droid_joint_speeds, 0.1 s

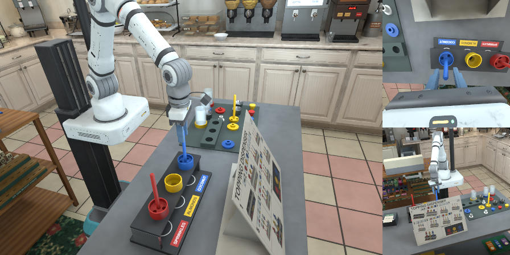R joints 23 23 105 0 52 -31, 522 -199 226, 0 1 -100, 12 -99 -1, 34. Torso joints 546. Base. Camera 799 -819 690, -31 78 -54, 94 33 -6

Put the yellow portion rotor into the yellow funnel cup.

[0.00, -0.24, -0.28, 0.00, 0.53, 0.01, 0.69, 0.000, 0.000, 0.000, 0.00]
